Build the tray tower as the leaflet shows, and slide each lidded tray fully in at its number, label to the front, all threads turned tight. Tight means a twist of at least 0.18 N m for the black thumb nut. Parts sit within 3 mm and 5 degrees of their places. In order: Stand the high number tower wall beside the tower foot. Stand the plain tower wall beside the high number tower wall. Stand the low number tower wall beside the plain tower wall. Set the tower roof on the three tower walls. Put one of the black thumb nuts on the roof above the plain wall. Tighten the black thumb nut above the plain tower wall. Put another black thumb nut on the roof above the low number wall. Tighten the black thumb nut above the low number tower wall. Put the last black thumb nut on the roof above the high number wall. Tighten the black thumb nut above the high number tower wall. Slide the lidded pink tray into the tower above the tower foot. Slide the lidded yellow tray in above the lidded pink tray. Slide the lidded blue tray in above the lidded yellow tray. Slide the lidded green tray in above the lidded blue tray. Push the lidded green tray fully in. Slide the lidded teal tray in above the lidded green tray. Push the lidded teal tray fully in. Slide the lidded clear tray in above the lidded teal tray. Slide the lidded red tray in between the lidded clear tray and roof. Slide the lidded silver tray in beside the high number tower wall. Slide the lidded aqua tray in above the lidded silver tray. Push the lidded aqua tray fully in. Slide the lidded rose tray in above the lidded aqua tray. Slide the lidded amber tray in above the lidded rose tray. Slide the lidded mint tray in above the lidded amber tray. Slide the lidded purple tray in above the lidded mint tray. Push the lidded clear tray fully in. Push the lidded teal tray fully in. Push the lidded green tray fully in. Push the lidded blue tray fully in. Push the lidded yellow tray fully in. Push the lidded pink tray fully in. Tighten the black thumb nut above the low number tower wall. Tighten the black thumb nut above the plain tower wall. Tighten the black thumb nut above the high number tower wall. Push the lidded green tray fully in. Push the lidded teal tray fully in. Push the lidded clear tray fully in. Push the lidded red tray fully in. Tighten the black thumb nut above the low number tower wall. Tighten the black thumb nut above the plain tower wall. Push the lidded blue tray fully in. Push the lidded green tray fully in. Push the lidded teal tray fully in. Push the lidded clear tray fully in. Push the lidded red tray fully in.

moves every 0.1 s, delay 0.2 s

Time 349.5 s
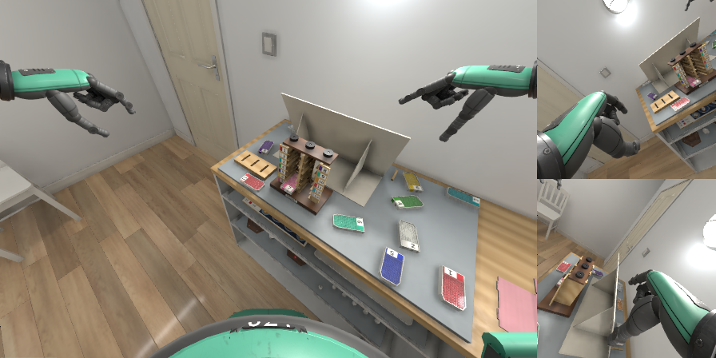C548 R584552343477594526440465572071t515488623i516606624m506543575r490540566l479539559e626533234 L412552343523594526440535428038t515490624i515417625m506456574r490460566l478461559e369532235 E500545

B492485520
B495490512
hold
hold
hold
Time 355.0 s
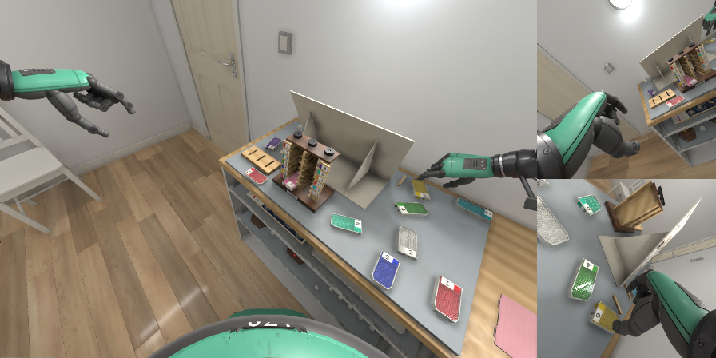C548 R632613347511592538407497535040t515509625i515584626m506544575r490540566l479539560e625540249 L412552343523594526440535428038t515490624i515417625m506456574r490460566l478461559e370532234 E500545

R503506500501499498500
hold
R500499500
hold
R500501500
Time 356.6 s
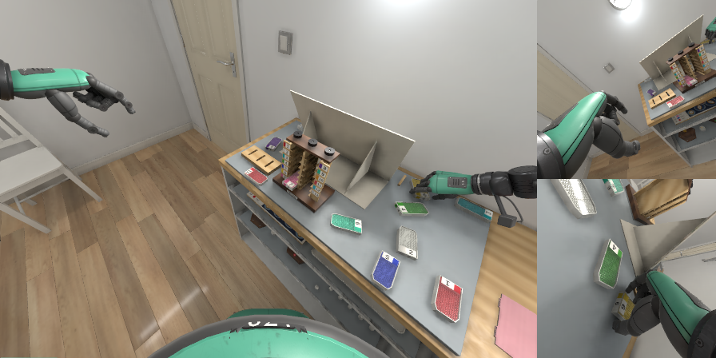C548 R635630348514591539406500533037t515510625i515581626m506544575r490540566l479539560e621547257 L412552343523594526440535428038t515490624i515417625m506456574r490460566l478461559e370532234 E500545

Ri500494500
Rt500503500i500495500
R500499500t500504500i500494500
R500497500t500500499i500498500
R500494500t501508499i501491498m500500498r500500499l500500499
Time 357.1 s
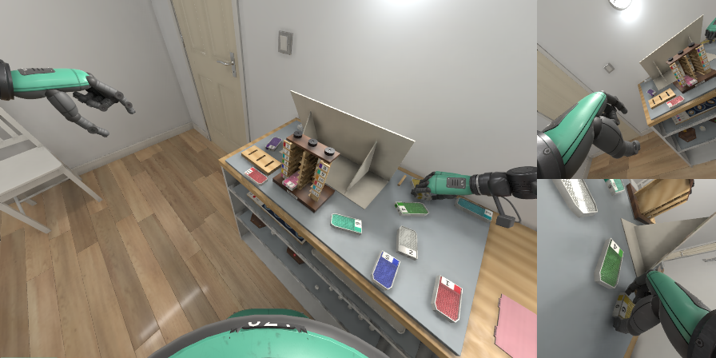C548 R635630348514591539406500533031t515513625i515574626m506544575r490540566l479539560e621547257 L412552343523594526440535428038t515490624i515417625m506456574r490460566l478461559e370532234 E500545

R500489499t501516497i502484496m500500497r500500497l500500497
R500484499t502521497i503480495m500500497
R500484500m500500497r500500497
R500488500t501522496i502480495m500500497r500500497l501500497
R500493500m500500497r500500497
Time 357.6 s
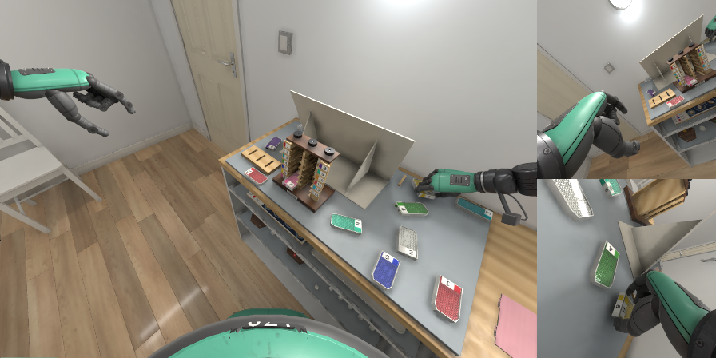C548 R635626348514591539406500533029t515514624i515572625m506544572r490540564l479539557e622545255 L412552343523594526440535428038t515490624i515417625m506456574r490460566l478461559e370532234 E500545

Rm500500497r500500497
Rm500500497r500500497l500500498
hold
R499499500i503479494m500500497r500501497l500501498
R498493499
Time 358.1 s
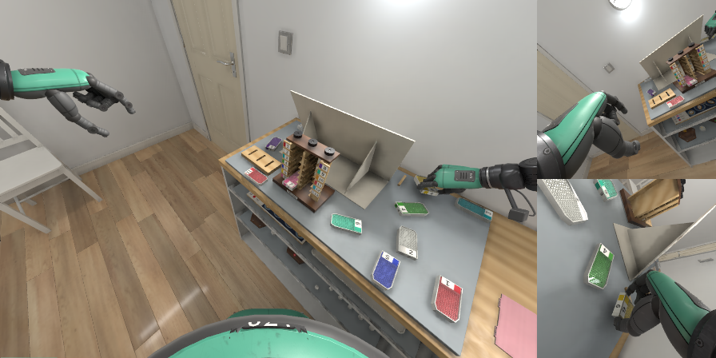C548 R636623348514591539406500533028t515515624i515572625m506544567r491540559l479539554e623544254 L412552343523594526440535428038t515490624i515417625m506456574r490460566l478461559e370532234 E500545

R497485497
R495472494m500501498r499501499l500501499
R492460492
R490451490
R488445488r500501499l500501499
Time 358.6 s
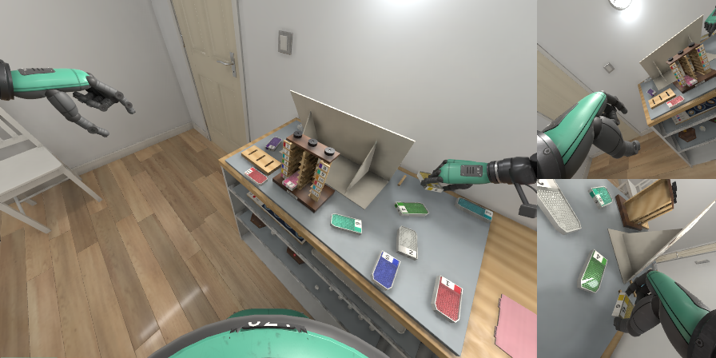C548 R634614346514591539406500533028t515515624i515572625m506544564r490541557l479541552e624541250 L412552343523594526440535428038t515490624i515417625m506456574r490460566l478461559e370532234 E500545

R487443488
R487444489500500501500
R485445489
R482446489
R477449489
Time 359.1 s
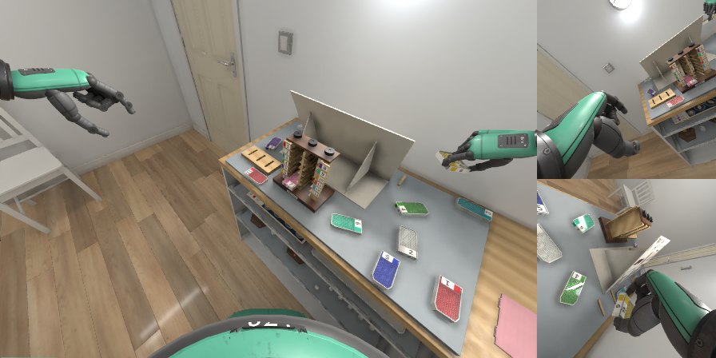C548 R627585340515591540406500534029t515515624i515572625m506545563r490542556l478542551e627534236 L412552343523594526440535428038t515490624i515417625m506456574r490460566l478461559e370532234 E500545

R471452490500501500500
R464456491501503500500
R459461491501504501500
R453467492501505501500
R450472493501506500500
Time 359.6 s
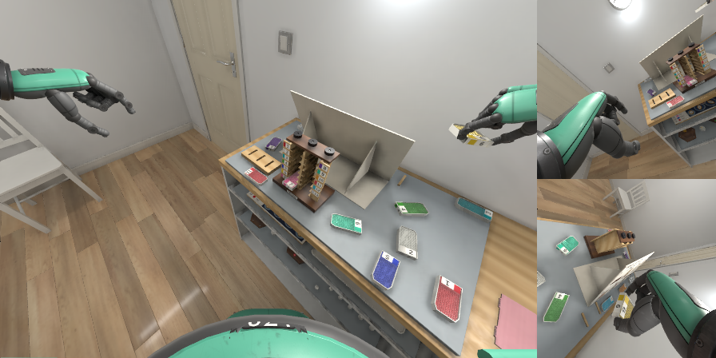C548 R612559335516590540407500537029t515515624i515572625m506545563r490542556l478542551e627532229 L412552343523594526440535428038t515490624i515417625m506456574r490460566l478461559e370532234 E500545

R447477494501507500500
R444482495501507500500
R442486496501506500500
R442489497501506500500
R442492497501507500500
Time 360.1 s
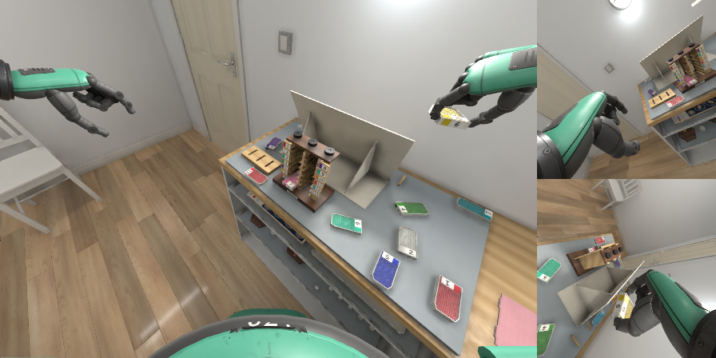C548 R584546332522589540412500548029t515515624i515572625m506545563r490542556l478542551e627531230 L412552343523594526440535428038t515490624i515417625m506456574r490460566l478461559e370532234 E500545

R441495497501507500500
R440498498501506500500e491497546 Le500500501
R440499498501506500500
R441501498502507500500
R441505499501507500500
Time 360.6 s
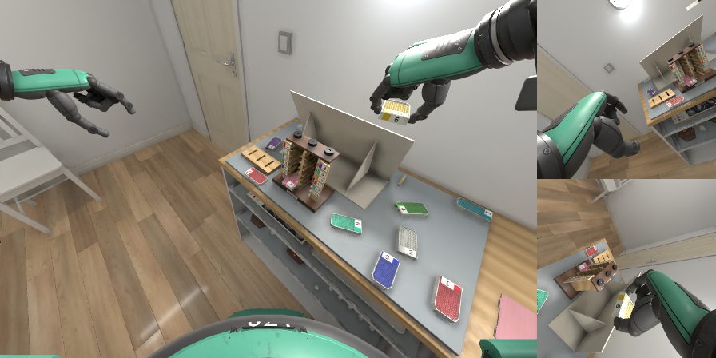C548 R553542330528588539418500558029t515515624i515572625m506545563r490542556l478542551e624531250 L412552343523594526440535428038t515490624i515417625m506456574r490460566l478461559e370532234 E500545

R441506500501507500500
R441509500501507499500e458491555
R442513501502506499500e451490549
R444517502502506499500e448494543
R448524503501506500500e451499535
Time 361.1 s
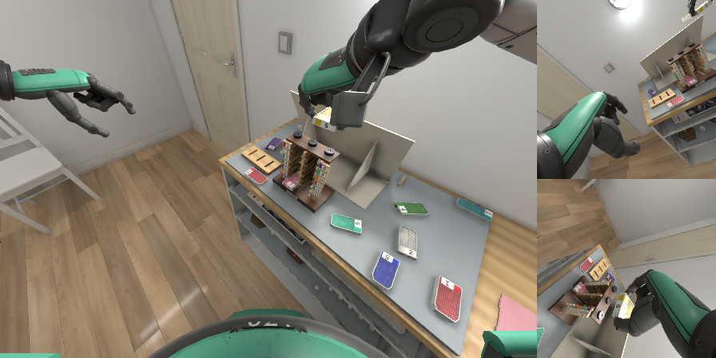C548 R522546329534586538427499568029t515515624i515572625m506545563r490542556l478542551e607527281 L412552343523594526440535428038t515490624i515417625m506456574r490460566l478461559e370532234 E500545

R454531504501505500500
R463539506501503499500
R472545508501502500500
R484551510
R495555511e498523501
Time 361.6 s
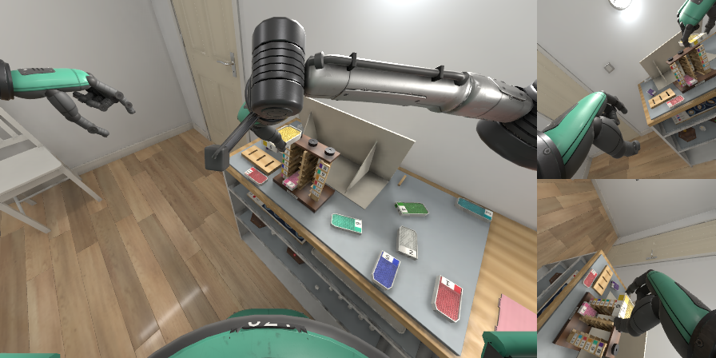C548 R497562332539585536433499574029t515515624i515572625m506545563r490542556l478542551e582527298 L412552343523594526440535428038t515490624i515417625m506456574r490460566l478461559e370532234 E500545

R504557512
R510557512
R513558512
R514556512500500500500e508522494
R513552511
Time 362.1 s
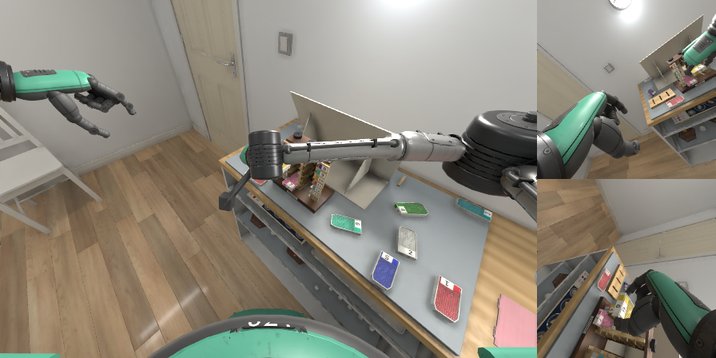C548 R496592338538585536434498575029t515515624i515572625m506545563r490542556l478542551e579541300 L412553343523594526440535428038t515490624i515417625m506456574r490460566l478461559e370532235 E500545

R511544510
R508532506
R505519503
R503509501
hold
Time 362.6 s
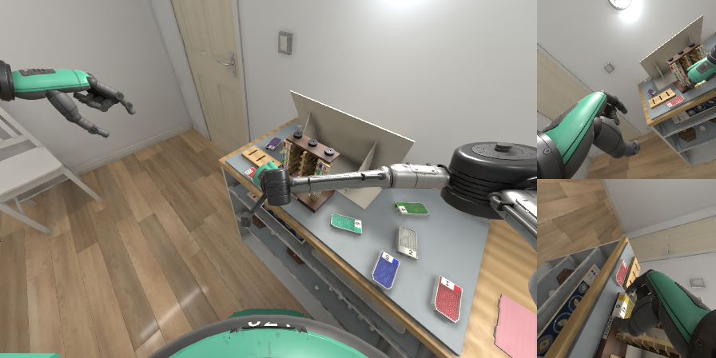C548 R502614343538585536434498575029t515515624i515572625m506545563r490542556l478542551e582551297 L412553343523594526440535428038t515490624i515417625m506456574r490460566l478461559e370532234 E500545

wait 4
R500499500
hold
R500499500
hold
hold
R501501502
R503502504
R506502506
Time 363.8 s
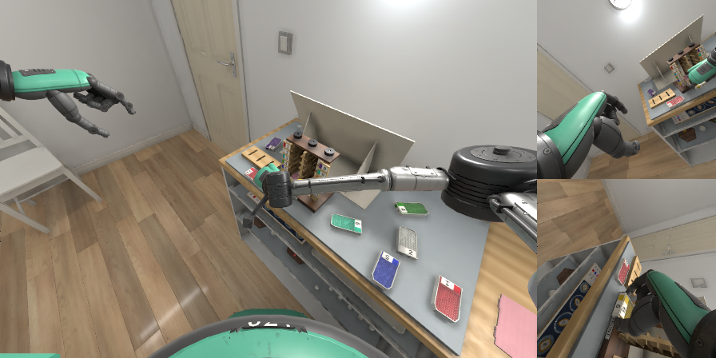C548 R502616343538585536433498575029t515515624i515572625m506545563r490542556l478542551e583552296 L412553343523594526440535428038t515490624i515417625m506456574r490460566l478461559e370532234 E500545

R507501508
R507500507
R506499505
hold
hold
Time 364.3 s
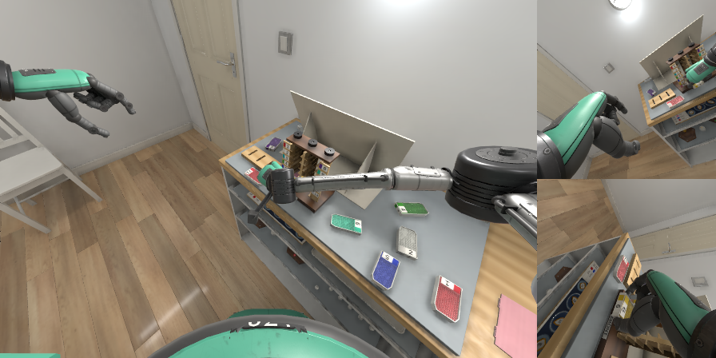C548 R505617346538585536433498575029t515515624i515572625m506545563r490542556l478542551e585552295 L412553343523594526440535428038t515490624i515417625m506456574r490460566l478461559e370532234 E500545

hold
R504500504501500498500e500495502
R508500508502500497500
R512501511503500497500
R514501513504500496500
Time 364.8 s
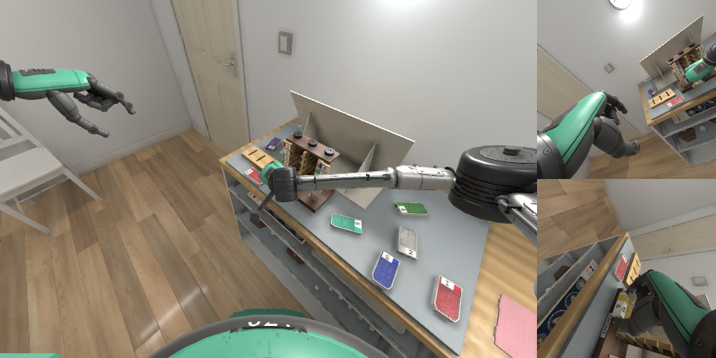C548 R506616348539584537433498575029t515515624i515572625m506545563r490542556l478542551e585551295 L412552343523594526440535428038t515490624i515417625m506456574r490460566l478461559e370532234 E500545

R513501512503500497500
R509500508502500498500t500516498i502484497r500501500
R505500504t500505499i501494499
R501500501t500499500i500501500r500499500
Rt500499500i500501500r500499500
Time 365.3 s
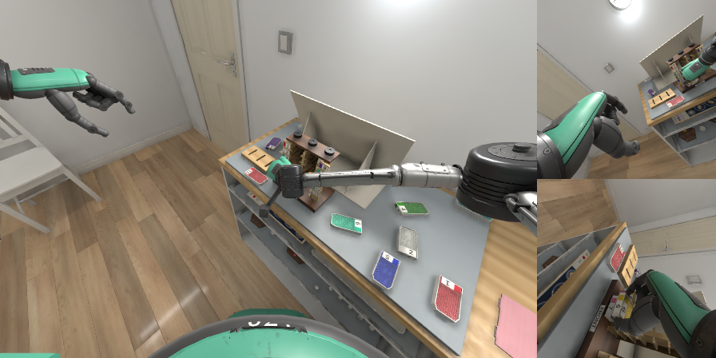C548 R512617353544580541433498574029t515515624i515572625m506545563r490542556l478542551e587550295 L412552343523594526440535428038t515490624i515417625m506456574r490460566l478461559e370532234 E500545

Rt500499500i500502500
Rt500498500i500502500
Rt500495500i500507500m500500502r500500501l500499501
Rt500495500i500508500m500499505r500499504
Rt500498500m500500506l500499504
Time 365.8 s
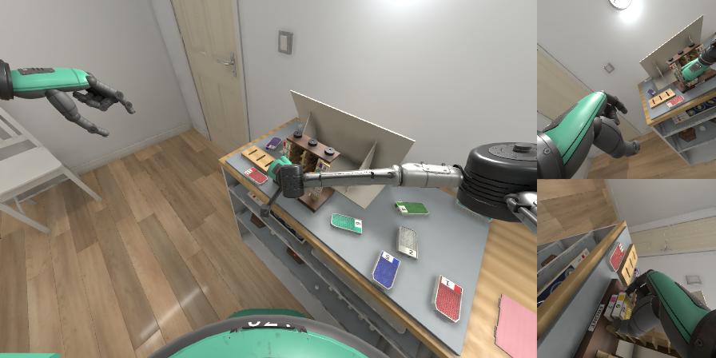C548 R513617354544580541433498574033t515512624i515575625m506545563r490542556l478542551e587550295 L412552343523594526440535428038t515490624i515417625m506456574r490460566l478461559e370532234 E500545

Rt500501500m500500506r500499507l500499503
Rt500502500m500500506l501498506
Rm500499505l501499504
Rr500500502l501499504
Rr500500502
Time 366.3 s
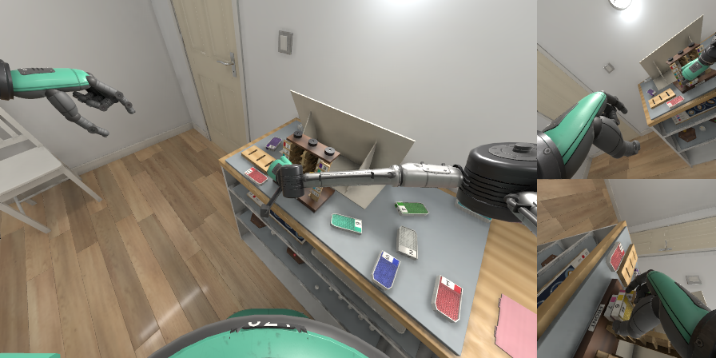C548 R513617354544580541433498574039t515509624i515583625m506544571r490540563l478540555e587550295 L412552343523594526440535428038t515490624i515417625m506456574r490460566l478461559e370532234 E500545

R499500499l500500502
R496500496
R492500492
R490500487
R491501484
R500504483499498499500
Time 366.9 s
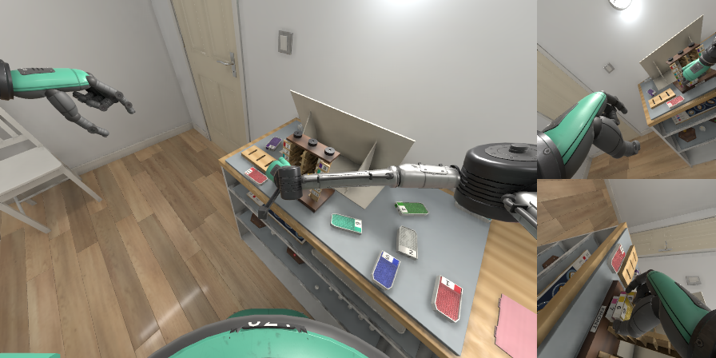C548 R511617352544580541433498574038t515510624i515583625m506543574r490540566l479539560e586551295 L412552343523594526440535428038t515490624i515417625m506456574r490460566l478461559e370532234 E500545

R511507484499497499500
R516505491499498499500e514496493
R514502499e511494495
R512498506500499500500
R511497508
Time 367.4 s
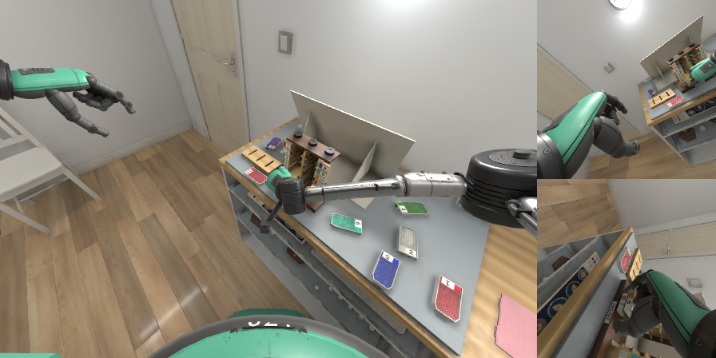C548 R513619345543580542431500572038t515510624i515583625m506543574r490540566l479539560e590551293 L412552343523594526440535428038t515490624i515417625m506456574r490460566l478461559e370532234 E500545

R508497508
R505498505
R502499501
R500500500i499501500
R498500498i498501500
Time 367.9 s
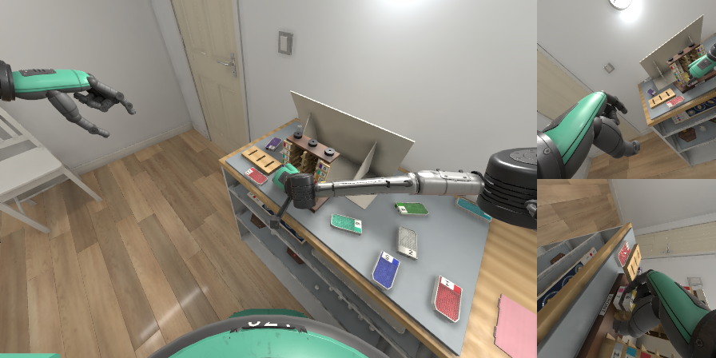C548 R517618348543580542430500572038t515510624i516583626m506543574r490540566l479539560e593550292 L412553343523594526440535428038t515490624i515417625m506456574r490460566l478461559e370532234 E500545

R495499496
R490497491
R486494486
R486492486i501500500
R488492489
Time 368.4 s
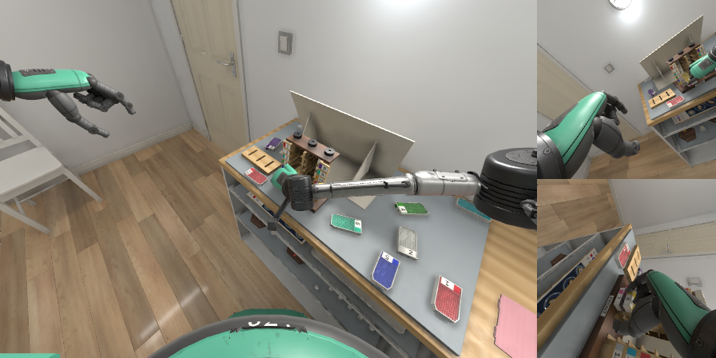C548 R515618345543580542430500572039t515510624i514584626m506543574r490540566l479539560e591550292 L412553343523594526440535428038t515490624i515417625m506456574r490460566l478461559e370532234 E500545

R493495494
hold
hold
hold
hold
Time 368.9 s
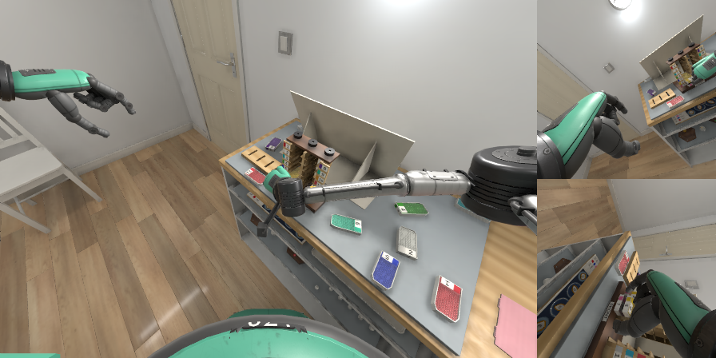C548 R510615341543580542431500572039t515510624i515583626m506543574r490540566l479539560e588551294 L412553343523594526440535428038t515490624i515417625m506456574r490460566l478461559e370532234 E500545

R500495499500504500500
R500490499499508500500e493496505
R501483498499514501500e489495507
R504478496499520501500e486495508
R509477490499525501500e486499507
R514479485499528501500
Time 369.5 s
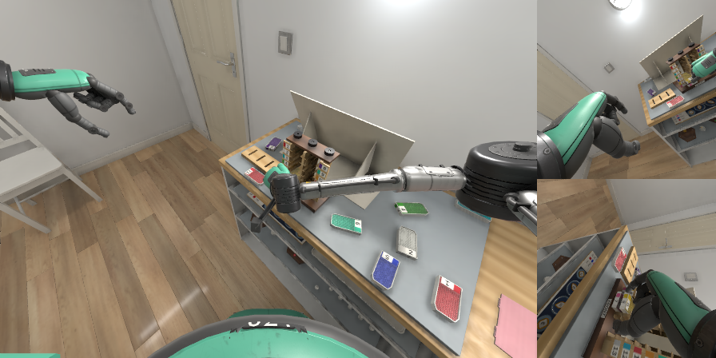C548 R511611340547581536439500580039t515510624i515583626m506543574r490540566l479539560e586550295 L412552343523594526440535428038t515490624i515417625m506456574r490460566l478461559e370532234 E500545

R519484480499530501500
R522489476499530501500t500499500i500501500e494505501
R523493475499529501500e496491503
R523495475500528502500e496467507
R523496475500529501500e494452509
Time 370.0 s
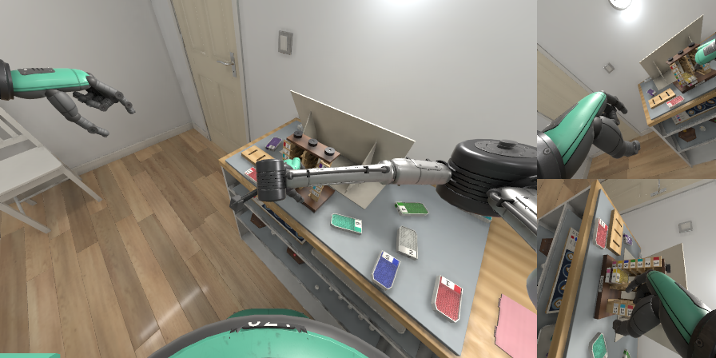C548 R519601331556583508486500599039t515510624i515584626m506543574r490540566l479539560e581551297 L412552343523594526440535428038t515490624i515417625m506456574r490460566l478461559e370532234 E500545

R524497474500530501500e496456505
R525498474500530501500e499465501
R527498474500530502500e504473497
R528499473500530502500e511481494
R527499473500530502500e513480492
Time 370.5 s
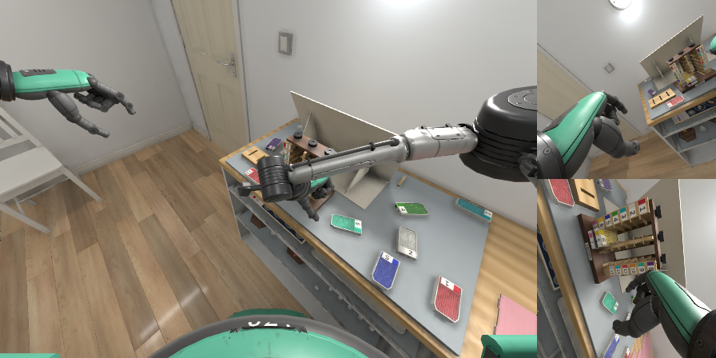C548 R532600316550585480538499593040t515509624i515584626m506543574r490540566l479539560e580532300 L412553343523594526440535428038t515490624i515417625m506456574r490460566l478461559e370532234 E500545

R527501473500530501500e512477491 Le500497499
R528501473501530501500e512476489
R529502474501531501500e516478486
R530502475501531501500e524485482
R531504475501530501500e533499478
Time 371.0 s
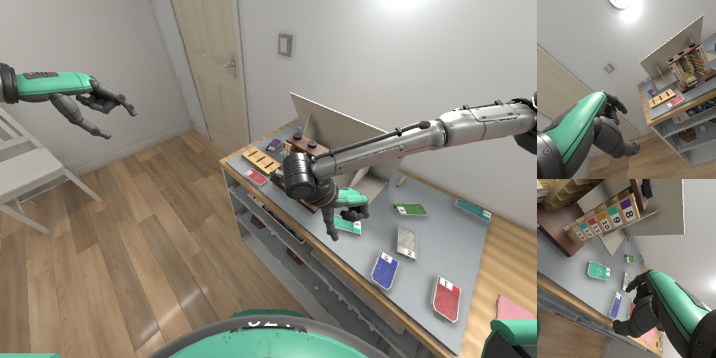C548 R546601301530587460580500560040t515509624i515584626m506543574r490540566l479539560e587521296 L412554343523594526440535428038t515490624i515417625m506456574r490460566l478461559e370532235 E500545

R532504477501530501500
R533507479501530500500
R533510482501530500500
R533513489501530500500
R532516497501529499500
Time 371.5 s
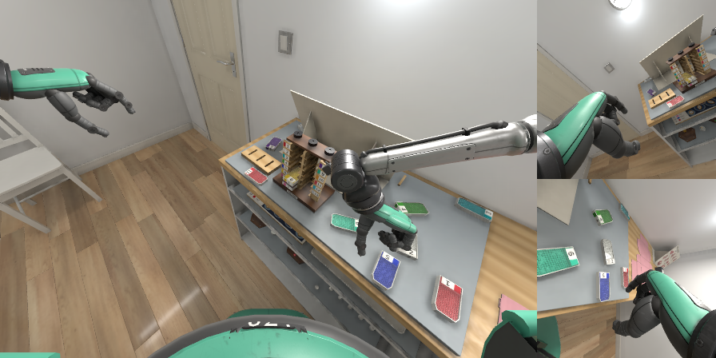C548 R562602288503588453600500508040t515509624i515584626m506543574r490540566l479539560e604519282 L412552343523594526440535428038t515490624i515417625m506456574r490460566l478461559e370532234 E500545

R529519505501529499500
R527521511502529499500
R523521514502526499500
R519518515501523498500
R513513511501517499500e502510497
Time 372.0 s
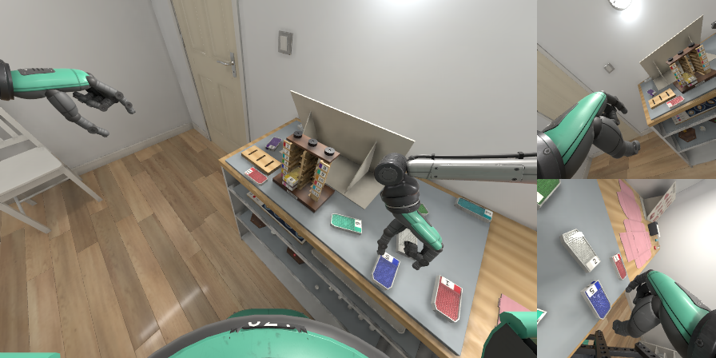C548 R578612289478590462586500449040t515509624i515584626m506543574r490540566l479539560e617528267 L412552343523594526440535428038t515490624i515417625m506456574r490460566l478461559e370532234 E500545

R508508507501510499500e504510494
R504503503501504499500
hold
hold
hold
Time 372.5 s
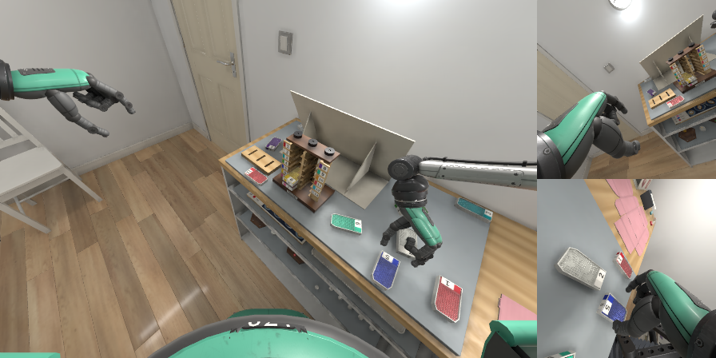C548 R583618293471591469573499432040t515509624i515584626m506543574r490540566l479539560e618531266 L412552343523594526440535428038t515490624i515417625m506456574r490460566l478461559e370532234 E500545

hold
hold
R499500500
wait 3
R500504500500499501500
R499509500500498501500
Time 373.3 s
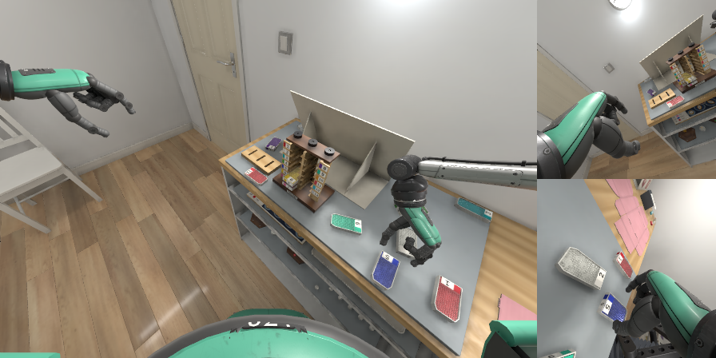C548 R583618293472591469573500432040t515509624i515584626m506543574r490540566l479539560e618531266 L412552343523594526440535428038t515490624i515417625m506456574r490460566l478461559e370532234 E500545

R499515500500497500500
R499518500500497499500
R498518500
R498516499500499500500t500503500i500498500e499510502
R499512498t500505500i500496500
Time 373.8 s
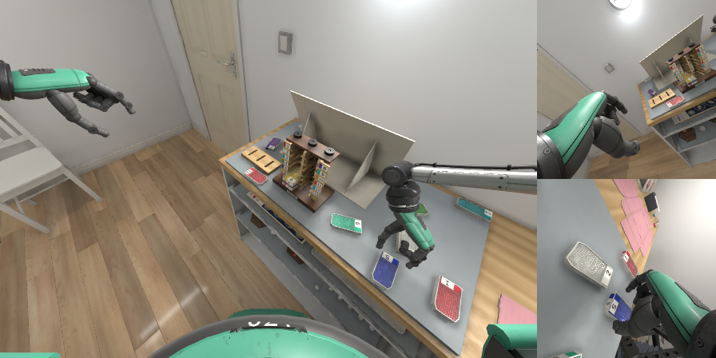C548 R582624293473591468576500435040t515509624i515584626m506543574r490540566l479539560e617533269 L412552343523594526440535428038t515490624i515417625m506456574r490460566l478461559e370532234 E500545

R500507498i500496500
Rt500504500i500495500
R500501500t500504500i500495500
R500500500i500495500
Rt500503500i500495500
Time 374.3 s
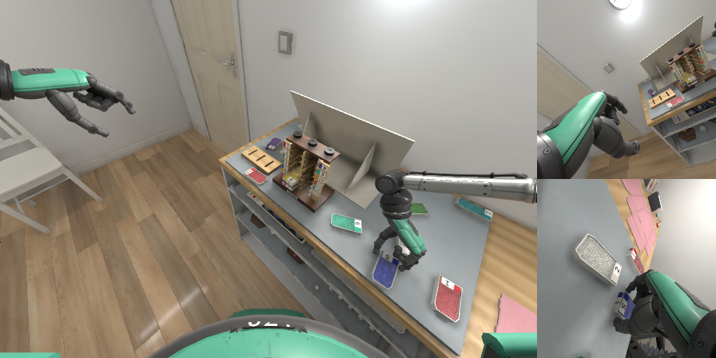C548 R582629293473591467577500436033t515514624i515580626m506543574r490540566l479539560e616536270 L412552343523594526440535428038t515490624i515417625m506456574r490460566l478461559e370532234 E500545

Rt501500500i500499500
Rt501508499i501492499m500500499r500500499l500500499
R500497500t501516498i501485497m500500497r500500497l500500497
R500494500t501521496i502480495l501500497
R500489500i502481496m500500497r500500497
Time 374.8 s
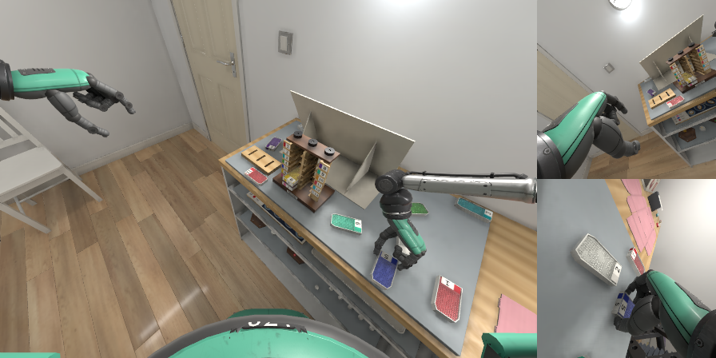C548 R582629293473591467577500436028t515516624i515576626m506543574r490540565l479539559e616536270 L412552343523594526440535428038t515490624i515417625m506456574r490460566l478461559e370532234 E500545

R500485500t501521496i502479496m500500497r500500497l501501497
R500485500m500500497
R500487500i502479495m500500497r500500497
Rm500500497r500500497l500500498
hold
